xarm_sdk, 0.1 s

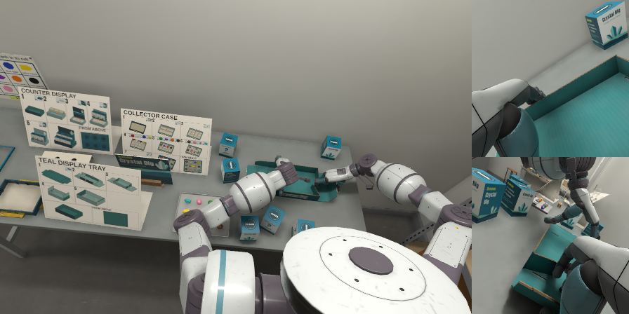R 665 -295 25, -5 16 -99, 4 99 16, 33, tips 23 20 137, 24 94 138, 8 54 93. L 695 -66 40, 2 -1 -100, -100 -1 -2, 119, tips 19 45 129, 31 -153 142, 6 -152 150. Base. Camera -90 224 1269, 58 -4 -81, 6 -99 9
right.set_servo_cartesian([665.2, -294.6, 24.6, 171.0, -3.2, 178.1])
right.set_gripper_position(238)
right.move_thumb(22.6, 20.4, 137.2)
right.move_index(23.8, 94.1, 138.2)
right.move_middle(8.3, 54.2, 93.1)
left.set_servo_cartesian([695.0, -66.4, 40.3, -178.9, -0.6, -89.4])
left.set_gripper_position(850)
left.move_thumb(19.2, 45.0, 129.4)
left.move_index(31.1, -152.5, 142.3)
left.move_middle(6.2, -152.0, 150.0)
base.move(0.0, 0.0, 0.0)

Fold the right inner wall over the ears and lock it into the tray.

right.set_servo_cartesian([661.9, -285.9, 43.3, 170.0, -3.2, 178.2])
right.set_gripper_position(230)
right.move_thumb(23.4, 22.7, 136.8)
right.move_index(23.3, 94.1, 138.3)
right.move_middle(8.3, 54.3, 93.3)
left.set_servo_cartesian([694.2, -67.0, 29.9, -178.3, -0.3, -89.3])
left.move_thumb(21.6, 41.0, 133.6)
left.move_index(32.2, -148.2, 145.1)
left.move_middle(6.1, -152.1, 150.0)
base.move(0.1, 0.1, 0.0)
